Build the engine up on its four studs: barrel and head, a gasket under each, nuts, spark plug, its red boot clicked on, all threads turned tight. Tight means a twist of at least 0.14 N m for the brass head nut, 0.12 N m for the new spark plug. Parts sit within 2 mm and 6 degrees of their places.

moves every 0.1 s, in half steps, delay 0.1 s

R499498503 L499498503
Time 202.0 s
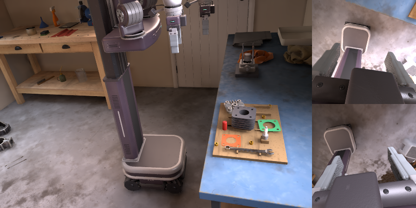C531 R509586505500600501482501402094e476485547 L551596583500600500482500402094e512498624

B501499497
B504497490
B507494481
B511490471
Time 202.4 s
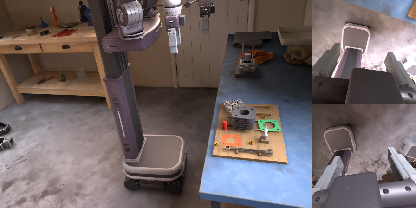C531 R507586504500600501480501402094e475485546 L551596581500600500480500402094e513498623

B515487461
R499500498 B518484452
B521481444
B523478437
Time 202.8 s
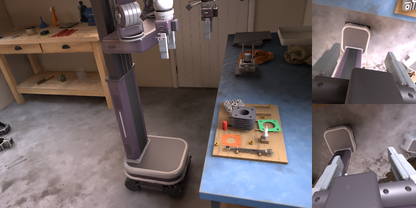C531 R498586491500600501468501405094e472485538 L551596562500600500468500405094e518498610

B525476431
B527475425
B528473421
B529472419
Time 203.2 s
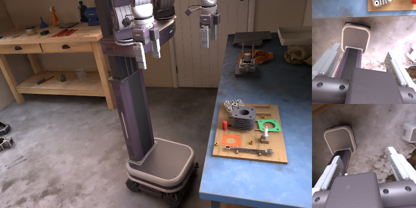C531 R479586472500600501449501414094e464485524 L545596530500600500449500414094e523498586

B530471417
B530471416
B529471417
B529472420
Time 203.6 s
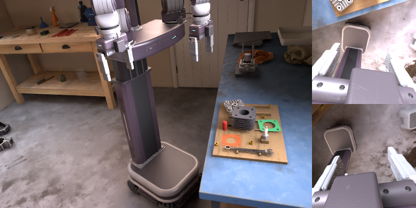C531 R452586455500600501430501429094e450485510 L531596496500600500430500429094e522498555

B528474423
B526475428
B524477433
B522480440
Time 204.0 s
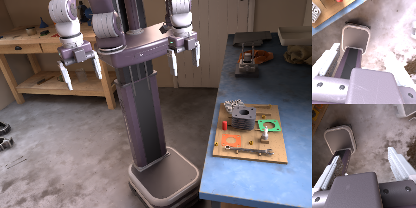C531 R425586446500600501416501446094e435485500 L510596468500600500416500446094e515498528

B519483447
L502498506 B516485456
B513488465
B510491474
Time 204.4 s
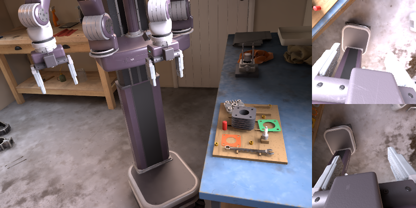C531 R406586443501600501409501459094e423485495 L494596453500600500409500459094e506498510

B506495484
hold
hold
L508500504500502500500 B500500500
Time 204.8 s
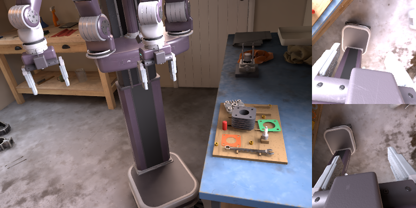C531 R401586443501600501407501462094e418485494 L489596449500600500407500462094e503498504

L531508498500514500500
L562518489500526500500
L596530483500540500500
L619536484500550500500
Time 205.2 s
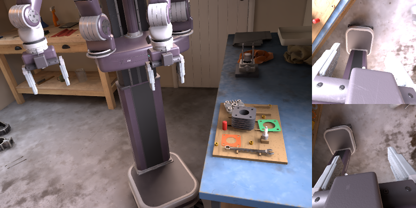C531 R400586443501600501407501462094e418485494 L497599448500600500403500475094e506499503

L631538486500554500500
L633540492500556500500
L630542497497558499500
L628544504497558499500
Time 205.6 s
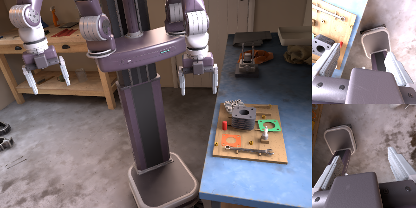C531 R401586443500600501407501462094e418485494 L524608444499600501401499515094e519504497

L627546512499558498500
L627550523499560498500
L624552533499560498500
L621552542499560498500
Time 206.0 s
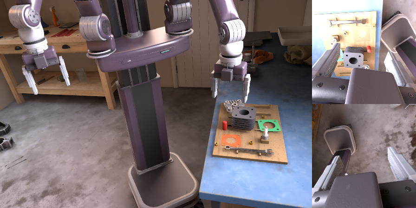C531 R401586443501600501407501462094e418485494 L551618446499600500416499555094e534511494

L616552553499560498500
L611554563497560499500
L607556568497558499500
L605556569499558498500
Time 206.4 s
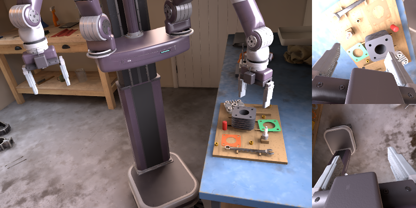C531 R401586443501600501407501462094e418485494 L575630457499600500447499585094e550519496

L597564564501558497500
L583576556499560498500
L556590538499558498500
L531596523499552498500
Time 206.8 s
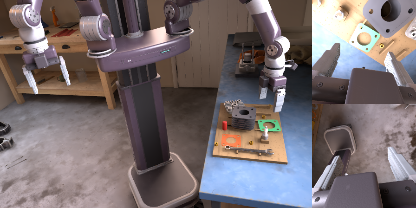C531 R401586443500600501407501462094e418485494 L594645469499600500487500599094e564530500

L512588511499542498500
L501572504499532498500
L498540501499520498500
L498512501
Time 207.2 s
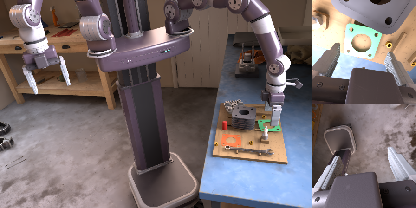C531 R401586443500600501407501462094e418485494 L597662470499600501516499599094e570546499

hold
hold
hold
hold
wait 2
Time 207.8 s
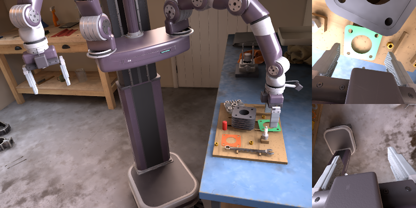C531 R401586443500600501407501462094e418485494 L597662470500600500517500599094e570548499

L499498503500500500492
hold
hold
hold
L492506501
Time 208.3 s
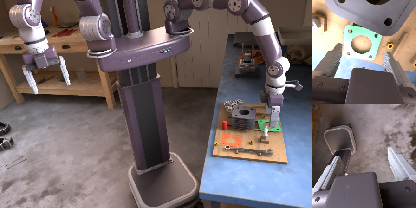C531 R401586443500600501407501462094e418485494 L597662470500600501517500599086e570548499

L480520498499500498500
L476530498
L480532498
L489524500498500501500
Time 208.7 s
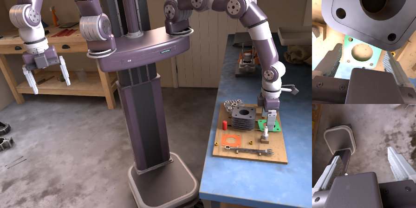C531 R401586443500600501407501462094e418485494 L593667470500600500517499599086e568550497

L494510500
hold
L499498503
hold
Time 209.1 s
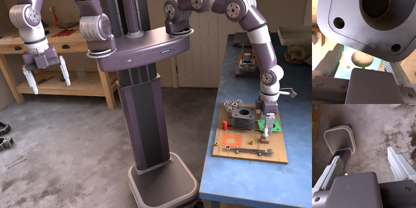C531 R401586443500600501407501462094e418485494 L592670470500600500517500599086e568552497

L501498502500500500491
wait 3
L498498501500500500496
hold
hold
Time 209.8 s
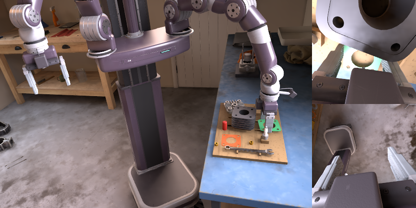C531 R401586443500600501407501462094e418485494 L592670470500600500517500599080e568553497

hold
L499468503
L499432503
L501402502
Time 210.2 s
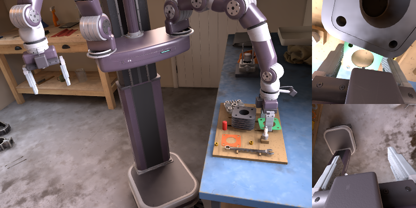C531 R401586443500600501407501462094e418485494 L592665470500600500517500599080e568551497

L500390506500498500500
L502388525500482500500
L505396549501460502500
L511422585503432501500
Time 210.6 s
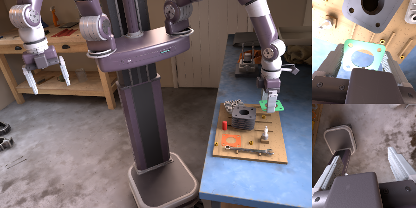C531 R401586443500600501407501462094e418485494 L593644473501600499508501600080e565531501

L515448614503410501500
L516462630501396502500
L515462633503392501500
L515462634503392501500
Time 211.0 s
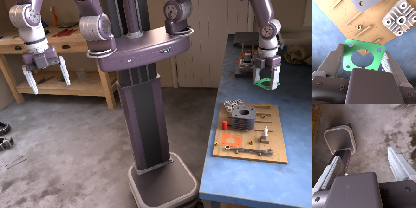C531 R401586443500600501407501462094e418485494 L597633496500600499446501584080e567516515

L515464633503392501500
Re500502500 L515464633503392501500e511460581
L517464634503392501500
L517464634503392501500
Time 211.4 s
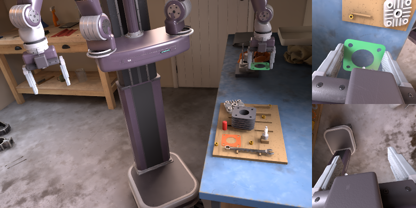C531 R401586443500600501407501462094e418485494 L601625523500600499402500522080e570507532

L515464634503390501500
L515464633504390501500
L515464633504392501500
L515464633503392501500
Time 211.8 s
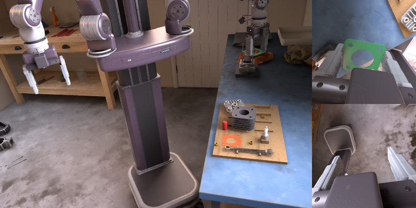C531 R401586444500600501407501462094e418485494 L605618550500600500416500446080e569501550

L516466630502390499500
L515472622503390501500
L514478612503392501500
L512486602503390501500
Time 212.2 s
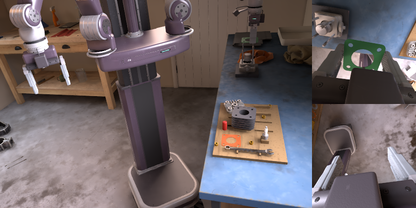C531 R401586444500600501407501462094e418485494 L609612576500600499479499402080e567500565

L511494592503390501500
L510500583502390499500
L509504580502390499500
L508508578502390499500
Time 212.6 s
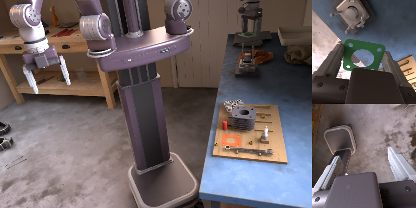C531 R401586444500600501407501462094e418485494 L612611595500600499555500417080e567503575

L509510575502396499500
L509516569502424499500
L506520559502454499500
L504514535502480499500
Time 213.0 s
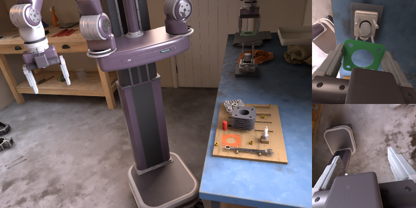C531 R401586444500600501407501462094e418485494 L614614610500600499594500466080e569508584

L500506513
hold
hold
hold
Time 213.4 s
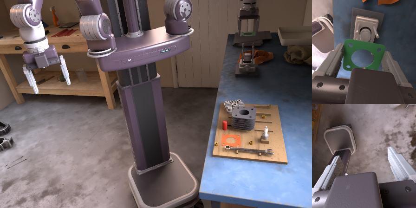C531 R401586444500600501407501462094e418485494 L614615613500600500596500471080e570511587

hold
L499498498
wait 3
L499520496500498500500
L502544493
